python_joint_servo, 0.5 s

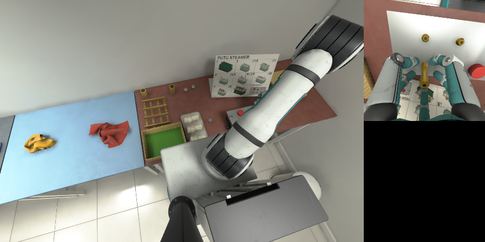R joints 59 43 103 0 33 -100, 330 -454 140, 0 0 -100, 75 66 0, 44, tips 0 -30 146, 28 -9 146, 18 24 146, -18 24 146, -28 -9 146. Torso joints 812. Base. Camera 1 167 937, 41 -11 -90, -27 -96 0
arm.servo_j([1.034, 0.758, 1.801, 0.000, 0.577, -1.752])
arm.gripper.move(0.044)
arm.move_thumb(0.000, -0.030, 0.146)
arm.move_index(0.028, -0.009, 0.146)
arm.move_middle(0.018, 0.024, 0.146)
arm.move_ring(-0.018, 0.024, 0.146)
arm.move_little(-0.028, -0.009, 0.146)
torso.move(0.812)
base.move(0.000, 0.000, 0.000)

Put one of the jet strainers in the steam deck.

arm.servo_j([1.014, 0.599, 1.871, 0.010, 0.670, -1.715])
arm.gripper.move(0.048)
arm.move_thumb(0.000, -0.032, 0.146)
arm.move_index(0.031, -0.010, 0.146)
arm.move_middle(0.019, 0.026, 0.146)
arm.move_ring(-0.019, 0.026, 0.146)
arm.move_little(-0.030, -0.010, 0.146)
